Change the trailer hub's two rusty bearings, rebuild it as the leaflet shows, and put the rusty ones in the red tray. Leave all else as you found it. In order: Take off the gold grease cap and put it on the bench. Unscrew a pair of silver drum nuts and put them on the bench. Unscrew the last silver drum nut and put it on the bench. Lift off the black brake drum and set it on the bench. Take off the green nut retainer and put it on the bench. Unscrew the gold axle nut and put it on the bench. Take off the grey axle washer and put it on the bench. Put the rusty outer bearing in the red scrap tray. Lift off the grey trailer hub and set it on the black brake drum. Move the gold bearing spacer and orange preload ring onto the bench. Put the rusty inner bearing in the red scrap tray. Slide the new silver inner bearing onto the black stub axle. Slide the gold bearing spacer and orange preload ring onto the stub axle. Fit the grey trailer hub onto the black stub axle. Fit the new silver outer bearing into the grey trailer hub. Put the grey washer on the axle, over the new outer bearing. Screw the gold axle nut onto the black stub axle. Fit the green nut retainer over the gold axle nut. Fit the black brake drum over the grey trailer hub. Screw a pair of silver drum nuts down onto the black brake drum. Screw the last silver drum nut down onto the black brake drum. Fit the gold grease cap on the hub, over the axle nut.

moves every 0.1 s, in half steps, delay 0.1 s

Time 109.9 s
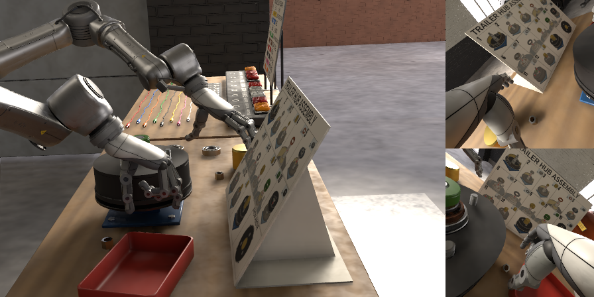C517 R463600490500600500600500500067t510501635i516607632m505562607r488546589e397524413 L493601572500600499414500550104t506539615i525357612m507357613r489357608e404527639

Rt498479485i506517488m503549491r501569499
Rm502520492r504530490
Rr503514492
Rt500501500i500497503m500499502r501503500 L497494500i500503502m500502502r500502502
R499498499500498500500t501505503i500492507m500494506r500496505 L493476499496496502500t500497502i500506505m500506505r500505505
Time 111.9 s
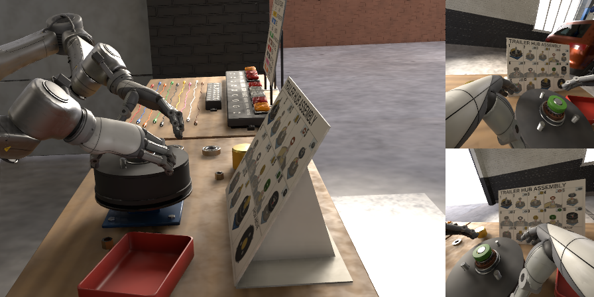C517 R453583504501574567600502496104t508480628i524621629m506623629r488624625e382536394 L454583551500575434400498497104t508520628i525380630m507377629r489375624e385536662

Rt499495498i500504498m500501500 Li500499500
hold
R497502500 L499502501
R497520500 L497520503
R499542501 L497542503e510526498
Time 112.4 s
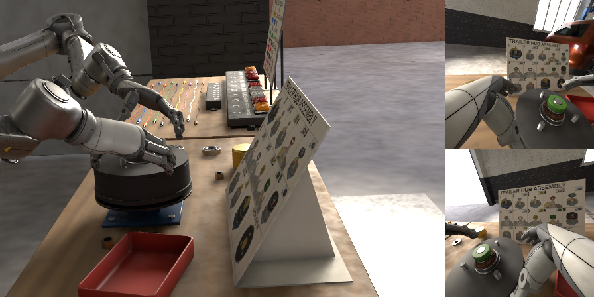C517 R453584504501574567600502496104t508480628i524622628m506623629r488624625e382536394 L454584551500575434400498497104t508521627i525376628m507376629r489375624e385536662

R499556507 L498556496
R499554516 L498554487
R498536523 L497538477
R498516528 L496516472
R496504527 L495504473
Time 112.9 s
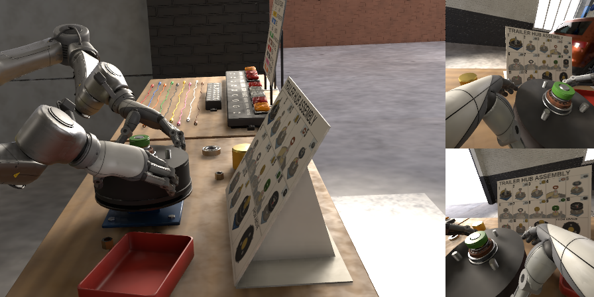C517 R453595506501574567600503496104t507479627i524623628m506623629r488624625e387546395 L454595549500575434400498497104t508521627i525376628m507376629r489375624e389544661

R495500526e522504518 L495500476
R492498526i502498502e519500515 L494498475
R492498528t500504501i503495502m500499500r500497502 L492496473i503505502
R492498531t500507503i504492504r500495503 L492498468i503507503
R494496536501498499500t500508503i504491504 L492498465t500498501i504510504m500501500
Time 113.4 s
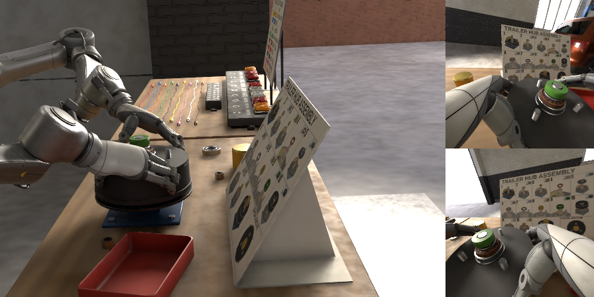C517 R453596511502575566600502495104t507476626i521631624m506624628r488624625e390547398 L453596544500575434400498497104t507523626i521370625m506375629r489375624e393546658

R494498536t500508503 L493498466t500497501i507512506
Rt500509503 Lt500494503i506511506m502504501r500503502
L494498472497500500500t500491503r500505504
Lt500491503
R494498530 Lt500490503
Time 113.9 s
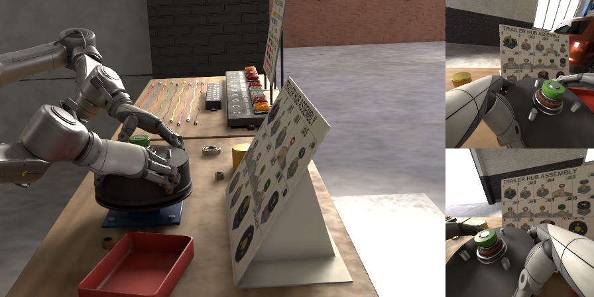C517 R453596512501575566600502496104t507475626i518633623m503626627r488619628e391547399 L453596543500575434400498497104t507525626i518368623m504373627r489377625e393547657

R494494530 L494494472t500491503
R494490530 L495490473
R494488530 L495486473
R494484530 L494484472
R492480528 L491478472
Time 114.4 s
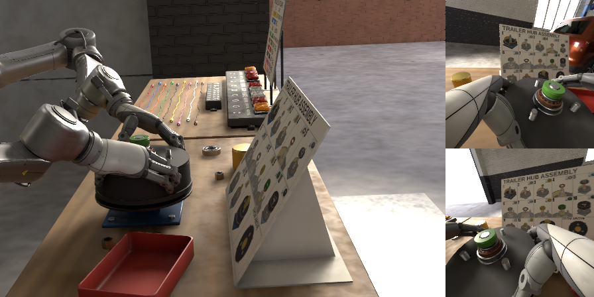C517 R453596512501575566600502496104t507475626i517633622m503627627r488619628e391547399 L453596543500575434400497497104t507525626i518367623m504372627r489380628e393546657

R491474530 L491474472e518484481
R491466530 L491466472
R491458530 L491458472
R491448530 L491448472
R491438530 L491440472
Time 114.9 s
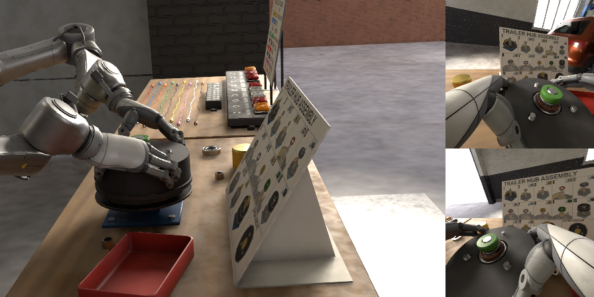C517 R453592512501575566600503496104t507475626i516633622m502627627r488620628e391544399 L454592543499575434400497498104t507524626i517367622m503372627r488380628e393542657

R491432530e512456522 L491434472
R489430529 L491430472
R489428529 L489428471
R489428529 L488428472
R489428529 L488428472
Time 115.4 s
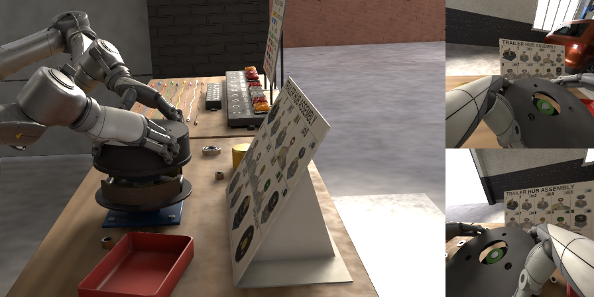C517 R453579512500575567600503496104t507476626i516634622m502628627r488620627e388534399 L454579543499575434400497498104t507524626i517366622m503372627r488380628e390533657

R489428529 L489428473e505456477
R489428529 L489428473e505456477
R488430533 L488430478e502460480
R486438544 L486438489e494468489
R482446560 L482446505
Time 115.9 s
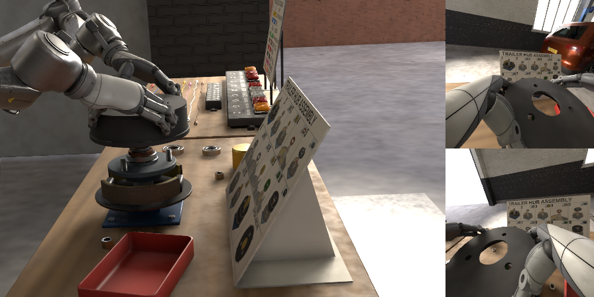C517 R453564513500575567600503496104t507476626i516634622m502628627r488620627e385524401 L454564543499575434400497497104t507524626i517366622m503372627r488380628e386523656

R478460581500498497500e542474554 L475460526499498499500
R474470597e554478565 L471470542499496499500
R470484607501496499500e563488573 L467486552
R470494610e567498577 L467494555500498497500
R469506608503498497500e567504580 L467504555500498497500
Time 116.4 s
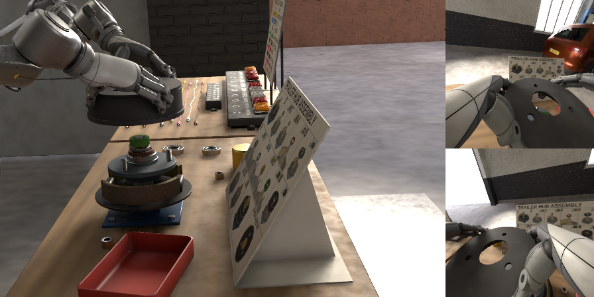C517 R450558527499575566600503498104t507476626i516634622m502628627r488620627e392519410 L450558557500575434400497496104t507524626i517366622m503372627r488379628e373521664

R469510605 L469510553500498497500
R469516605503498497500 L469516550499498499500
R469518603 L470518549499498499500
R470522601 L470522546499498499500
R470524598503498497500e552518593 L471526545
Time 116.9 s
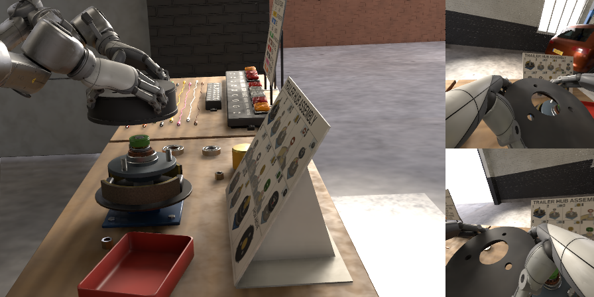C517 R445564547498575566600503500104t507476626i516634622m502628627r488620627e405522425 L444564578502575433400497494104t507524626i516366622m502372627r488379628e354525674

R470530598 L471530545501498499500
R470532596 L471532542
R471536594503498500500 L473536540499498499500
R474538591e538534594 L476538537499498499500
R474542588e534538595 L477542536
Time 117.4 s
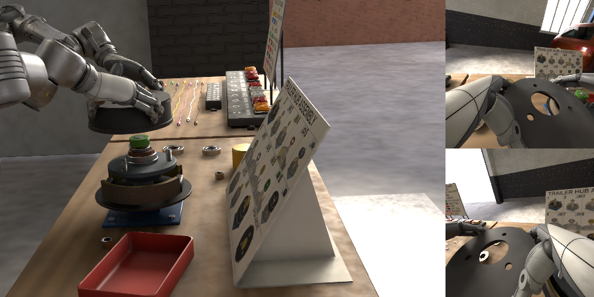C517 R441575566497575566600503502104t507475626i516634622m502628627r488620627e415529443 L439575596503575434400497492104t507524626i516366622m502371627r488379628e337529678

R474544586503500497500e529542594 L477544533500498497500
R474550583503498497500e525550593 L478548529
R477552577e521552586 L479552525499498499500
R476554569e517556575 L482554516
R479554560504500498500e513554565 L485554507500498500500
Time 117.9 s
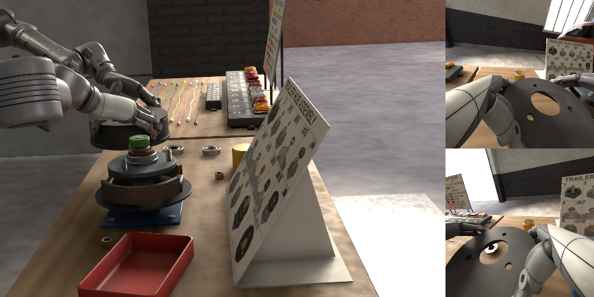C517 R437590581496575566600502504104t507475626i516634622m502628627r488620627e421540459 L435590612505575434401497490104t507524626i516366622m502371627r488379628e328530679

R483548550 L489546497
R486542541 L491540489
R485532533 L492528482
R487526529 L494520478
R489516526 L498510476497500497500
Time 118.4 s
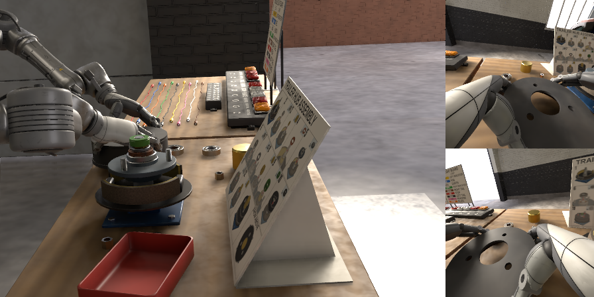C517 R435604588495575566600503505104t507475626i516634622m502628627r488620627e423553466 L433605618505575434401497489104t507524626i516365621m502371627r488379628e329532679

R489512526e501516531 L499506475e518504501
R488510524 L501500473498500496500e526508502
R488508524503502500500 L498500473499500499500e526510505
R486502523 L492500470499502501500e520510502
Le514508502
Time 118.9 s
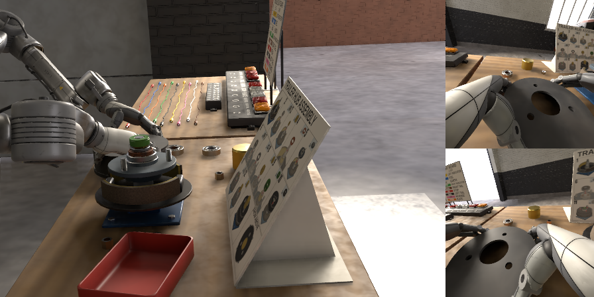C517 R435610588495575566600502505104t507476626i516635621m502629626r488621627e424557467 L433610618506575435401498488104t507525626i517365621m503371626r488379628e332533680

hold
hold
R492500509 L497496486
R493500496t500506502i503490505m503495502r500499500 L497496500t500494502i503511506m502506502
R495498482t500502501i501497502m500498501 L498494514499502499500t500498501i501503502m500502501r500501500
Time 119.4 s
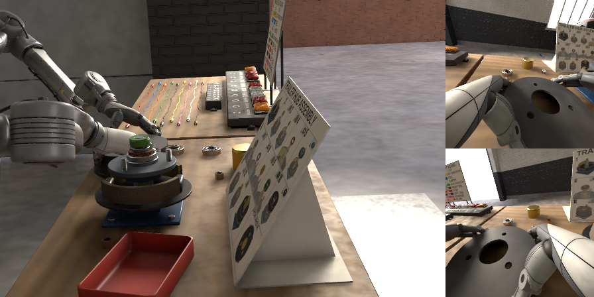C517 R435610588495574567600503505104t507476626i518635621m503629626r488621627e424558467 L433611618506575434401497488104t507524626i519364621m504369626r488378628e332533680

R498490470t500499499i498501499m498501499r500501500 L495488526t500501500i498498499m499498499r500498499
R499470463t500497499r500502499e498472468 L492468531t500503499i498496497r500497499e494500500
R502448466t499494498i500503497m500504497r500505497 L495448531t499506498i501497497m500496497r500495497e477490495
R502432477t499493498i504500499m502503497r500509493 L498430523t499507497i504501499m501498496r500492493e480470489
R500430489t499494498i505498501m503502498r500509493 L495430514i504503501m502499498
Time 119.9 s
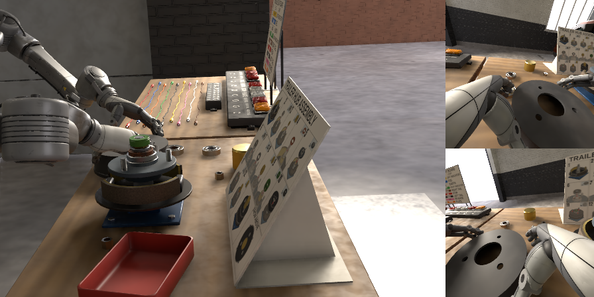C517 R435605581496574567600502504104t507476626i518635621m503630625r488622626e423553460 L432605624506574434401498489104t507525626i519364620m504369625r489377627e328532679

R498436496i505497502r500507495 L496430502i504504502m501500499r500493494
R498450496 L499436499m501501500r500496497
R498470496i502498501 L500464497i501502501
R499488499
hold
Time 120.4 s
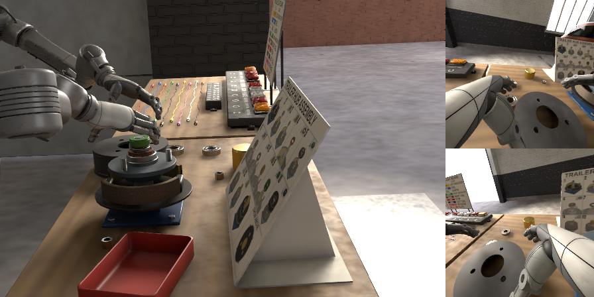C517 R436592580496574567600502504104t507474627i524632622m506632623r488632619e422543457 L432592626506575434401498489104t506530623i524368622m506369623r488368619e324525677

Li500501500r500501500
hold
Lt500498502i501503503m500501501r500502501
Lt501492505i501508508m500505505r499525506
Rm501500500 Lt502485507i501509508m500512509r499567495
Lt502485506i501516509m501516510r500580468
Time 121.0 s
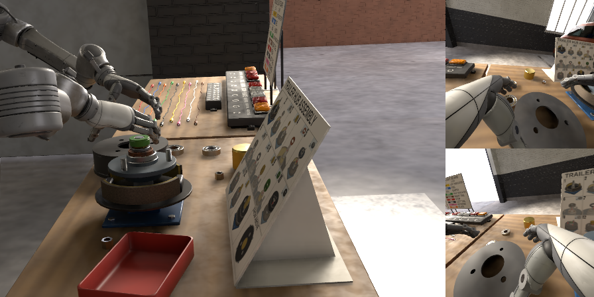C517 R436592580495574567600502504104t507473626i524631622m506632623r488632619e422543458 L432592626506575434401497489104t507526627i525371625m506370624r488374621e324525677

Li500513506m501514508r501559451
Lr502524462
hold
Lr501501493
R497494497 Lt501495501i500505501m500502500r500500494
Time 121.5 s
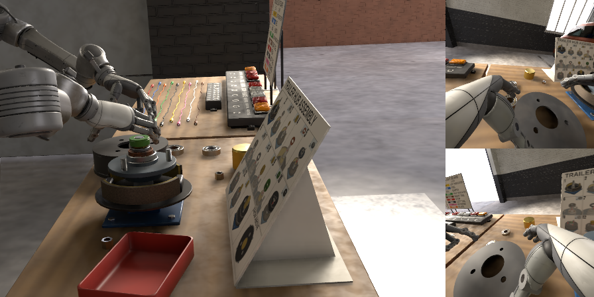C517 R436592580495574567600502504104t507473626i524631622m507632623r488632619e422543458 L432592626506574434401497489104t509510633i525387635m507387635r489457577e324525677

R498472490499498499500e494468492 Lt501492501i500508501m500505500
R501446476494496497500 L497498500500498500500t502489501i500511501m500508500
R507428443486490495500 Lt502489500i500510500m500510500
R510426413477486492500 Lt502489500i500510500m500511500
R515436388473484491500e443398412 L498496496t502490500i500510500m500511500
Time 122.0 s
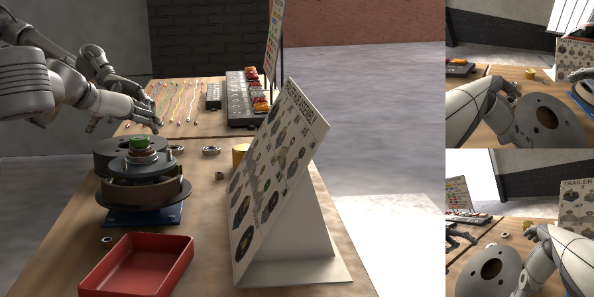C517 R436583575495577563600501508104t507473626i524631622m507632623r488632619e419533453 L432592627506574433401497488085t510499634i525399636m507395635r489457571e324525677

R517452378472482492500t500497498e434412410 Li500511500m500511500
R518466374473482494500e431432407 Lt501495500i500504500m500511500
R518476371474484492500e430448411 Lt501496500i500504500m500505500
R516482369477486492500e428458416 Lt501496500i500503500m500504500
R516486369477486492500 Lt500499500i500501500m500501500
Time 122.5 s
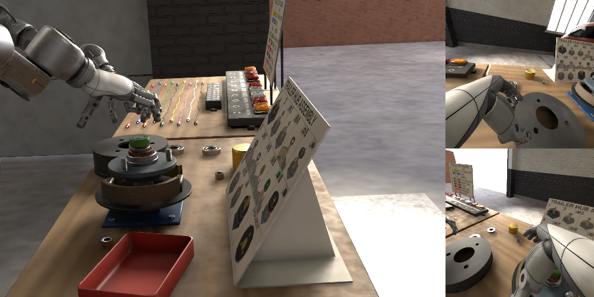C517 R441573544493590543597497522104t506470624i524631622m507632623r488632619e402513429 L432592626506574433401497488060t512488634i525411636m507412636r489457571e324525677

R516490369477486495500 Lt500493499i500504499m500505499r500500499
R519494369477486495500 Lt500499500i500501500m500501500r501500500
R518496371477488495500e433490439 Lt500494500i500504500m500504500r500500499
R518498371477488492500e435494444 Lt500502500i500499500m500499500r500500501
R516500369477486492500e439502448 Lt500501500
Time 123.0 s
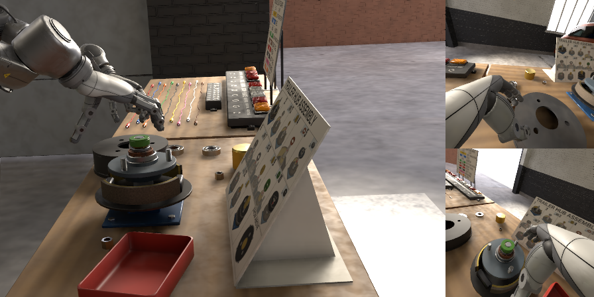C517 R446571510494597525594497535104t506470624i524631622m507632623r488632619e384509409 L432592626506574433401497488052t513483634i525415636m507415635r490457571e324525677

R516500369479486493500e442510451
R516502369477488495500e447512458
R516502372477488495500e451514462
R514502384480490495500e457516467
R513502396487492496500e463516473
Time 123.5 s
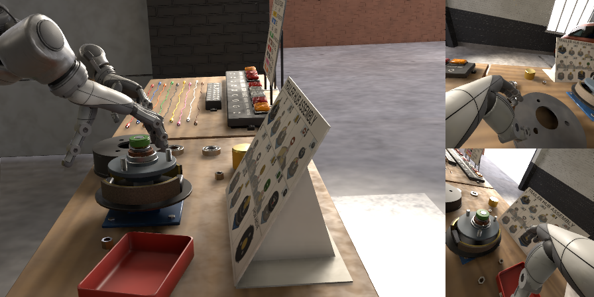C517 R450572476498600507589499546104t506470624i524631622m507632623r488632619e368511396 L432592626506574433401497488053t513484634i525414635m507414635r489457572e324525677

R509502421491496497500
R507498443
R503498470
hold
hold
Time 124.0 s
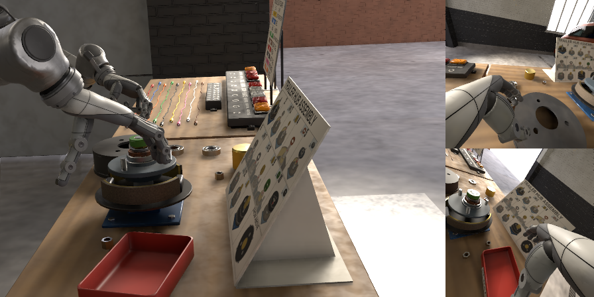C517 R453572458500600501587500549104t506470624i524631622m507632623r488632619e361514391 L432592626506574434401497488053t513484634i525414635m507414635r489457572e324525677

hold
L500496497
L510490490500502494500
L528478479498502487500
L550462462497504477500
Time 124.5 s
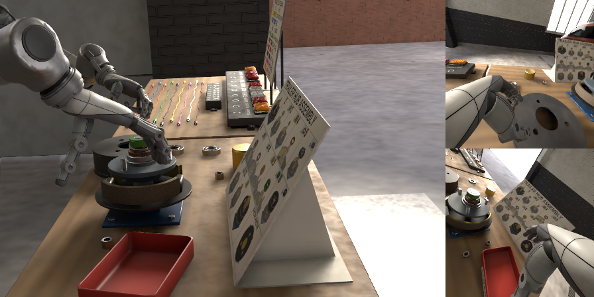C517 R453572458500600500587500549104t506470624i524631622m507632623r488632619e361514391 L433591626507574433401499488053t513484634i525414635m507414635r489457572e325526677

L571446446495504470500
L586430430495506465500
L595414417495504459500
L601400403495502456500
L598390389495502459500e612552493
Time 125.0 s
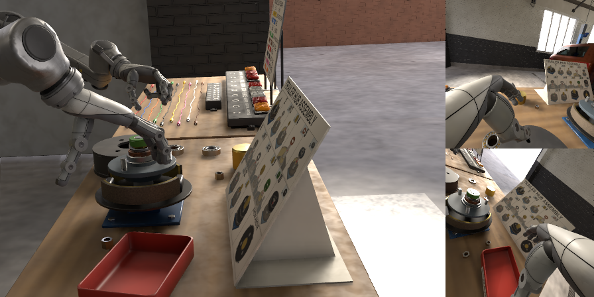C517 R453572458500600500587500549104t506470624i524631622m507632623r488632619e361514391 L452577611522568430403524493054t513484634i525414635m507414635r489457572e338535680

L591384372496502463500e625548481
L574394358503502470500e638546465
L561400351511502474500e644542450
L544420349521500481500e648534431
L527448349531500491500e646528416
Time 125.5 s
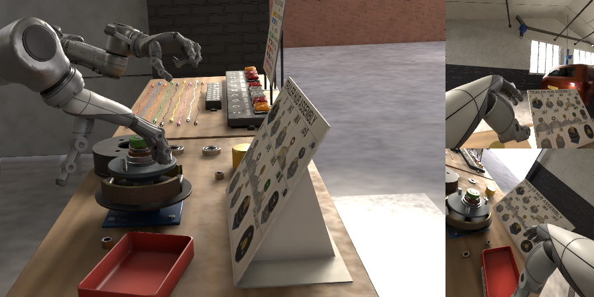C517 R453572458500600500587500549104t506470624i524631622m507632623r488632619e361514391 L475550579537560429413550497054t513484634i525414635m507414635r489457572e369545673

L508474353538502500500e638522404
L488506362544506512500e626516393
L471536379547508520500e608510393
R497498500 L456556401550512526500e589510397
L444562419550514528500e573508406
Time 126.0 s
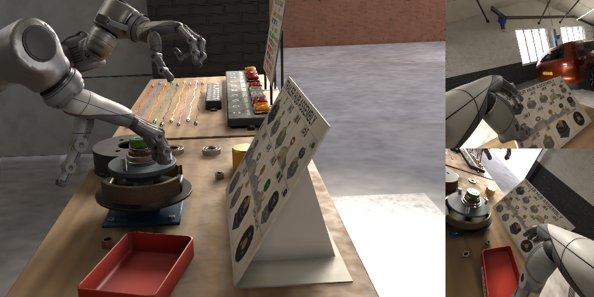C517 R453572458500600500587500549104t506470624i524631622m507632623r488632619e361514391 L476548545532581451412544517054t513484634i525414635m507414635r489457572e401549650

L436556434550518528500e563504405
L435548447547520526500e550500415
L438536458542522520500e539502427
L445526470534520516500e530502440
L457516481527516512500e521498451
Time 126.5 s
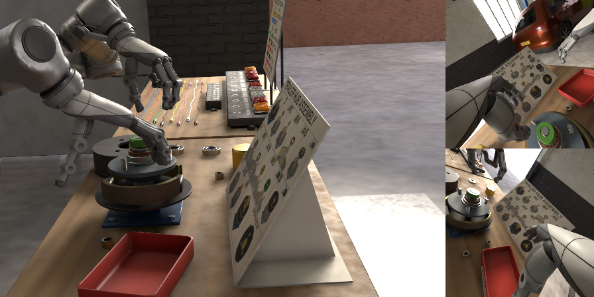C517 R453572457500600500587500549104t506470624i524631622m507632623r488632619e361514391 L460563530506599486410512543054t513484634i525414635m507414635r489457572e415551628

L472508492519510507500e513500469
L484502496e507502484
hold
L497498503
hold
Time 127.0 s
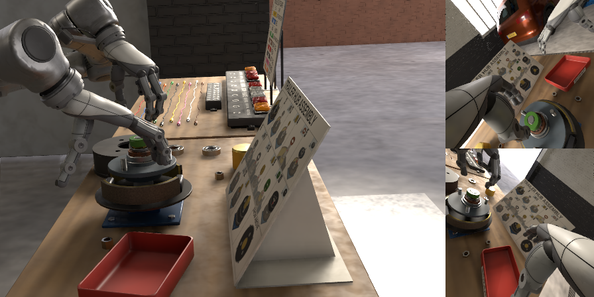C517 R453572457500600500587500549104t506470624i524631622m507632623r488632619e361514391 L454565527500600500414500551054t513484634i525414635m507414635r489457572e418550621

hold
hold
hold
L499500504
hold
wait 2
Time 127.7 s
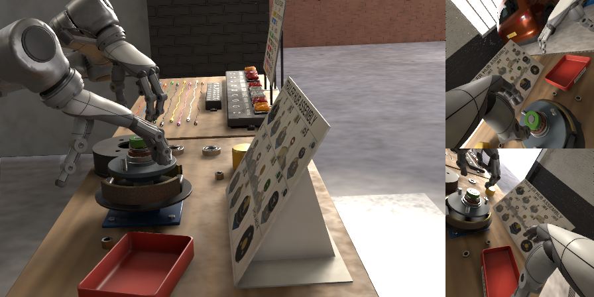C517 R453572457500600500587500549104t506470624i524631622m507632623r488632619e361514391 L454566528500600500414500551054t513484634i525414635m507414635r489457572e418551622

L497514503
L497530503
L497544503
L497544503499500501500t500498500i500501500m500501500
L496540502t501495500i500505500m500505500
L496532502t501492500i500508500m500508500
